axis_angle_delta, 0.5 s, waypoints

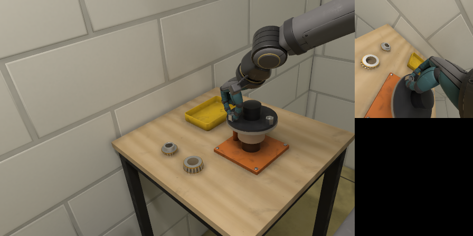R 472 84 129, -2 0 -100, 97 -22 -1, 5, tips 13 27 103, 13 52 105, 5 37 57. Base. Camera 67 562 504, 69 -52 -51, -65 -75 -12

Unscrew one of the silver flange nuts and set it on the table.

position: 0.2 0.0 0.1; rotation: 0.02 -0.02 1.00 41.3; gripper: 0.0; thumb: 0.1 1.3 -0.4; index: 0.3 -1.5 -0.5; middle: 0.0 0.0 -0.3
base: 0.0 0.0 0.0
